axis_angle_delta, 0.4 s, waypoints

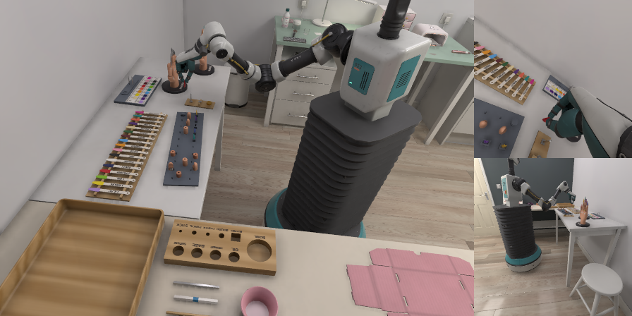R 545 -479 931, 5 -3 -100, 77 -64 5, 0, tips 15 40 124, 16 54 125, 6 44 66, -10 42 59, -22 41 54. Base. Camera 996 559 1516, -44 -60 -66, -85 53 8

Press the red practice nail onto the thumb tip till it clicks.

position: -1.0 -9.4 3.7; rotation: -0.21 -0.71 0.67 2.8; thumb: 0.1 0.5 -0.2; index: 0.1 -0.5 -0.2; middle: 0.0 0.0 0.1; ring: 0.0 0.0 0.0; little: 0.1 -0.1 0.0
base: 0.0 0.0 0.0
